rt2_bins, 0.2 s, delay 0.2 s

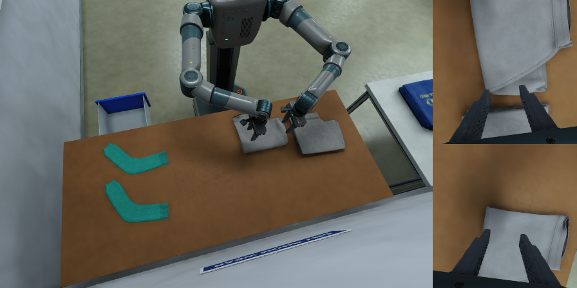R 684 -64 981, -3 0 -100, -100 1 3, 54. L 686 139 981, -4 0 -100, -100 1 4, 54. Base. Camera 1119 -411 2034, -37 13 -92, 25 97 4

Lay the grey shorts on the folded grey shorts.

0 140 128 103 127 134 128 153 140 128 103 127 134 128 148 128 128 128
